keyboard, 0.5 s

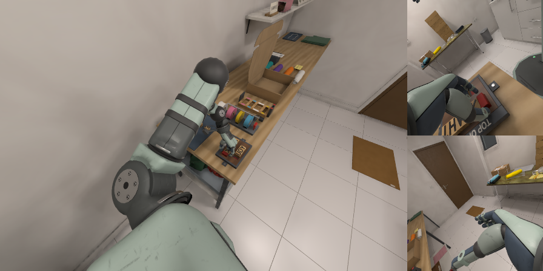R 456 237 16, 9 33 94, 95 24 -18, 81, tips 13 -10 103, 18 89 104, 3 90 105, -11 90 102. L 110 584 357, -11 98 -15, -79 0 62, 23, tips 13 -14 104, 13 -64 105, 5 -36 60, -8 -34 53. Base. Head 49 51. Camera 622, 0 78 62, 100 0 0

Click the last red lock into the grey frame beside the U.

L> a1 r16 q1 z2 thumb 0 2 0 index 0 -2 0 ring 0 0 1
